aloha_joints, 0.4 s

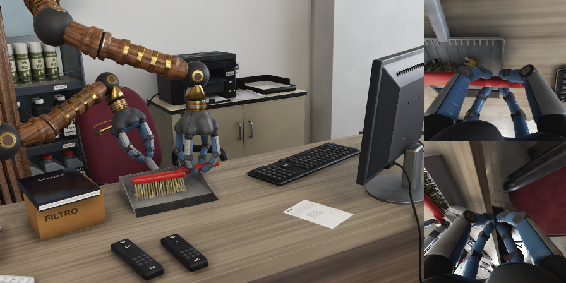R joints -5 16 -64 104 -14 -105 -23, 480 166 54, 47 -9 -88, 5 100 -7, 14, tips 0 -17 179, 16 0 179, 0 17 179, -17 0 179. L joints -53 77 110 80 -78 -71 -123, 717 68 66, -3 -5 -100, 3 100 -5, 29, tips 0 25 177, 24 1 177, -1 -24 177, -24 -1 177. Torso joints 394. Camera 1227 -1136 523, -34 90 -28, 94 34 -5
[-0.924, 1.346, 1.918, 1.395, -1.366, -1.239, -2.155, 0.15, 0.000, 0.025, 0.177, 0.024, 0.001, 0.177, -0.001, -0.024, 0.177, -0.024, -0.001, 0.177, -0.090, 0.282, -1.115, 1.809, -0.252, -1.828, -0.410, 0.07, 0.000, -0.017, 0.179, 0.016, 0.000, 0.179, 0.000, 0.017, 0.179, -0.017, 0.000, 0.179, 0.394]

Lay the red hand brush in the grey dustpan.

[-0.931, 1.365, 1.899, 1.404, -1.389, -1.263, -2.143, 0.07, -0.003, 0.009, 0.169, 0.002, -0.013, 0.164, 0.013, 0.000, 0.162, -0.006, 0.013, 0.167, -0.090, 0.282, -1.115, 1.809, -0.251, -1.828, -0.410, 0.07, 0.000, -0.017, 0.179, 0.016, 0.000, 0.179, 0.000, 0.017, 0.179, -0.017, 0.000, 0.179, 0.394]
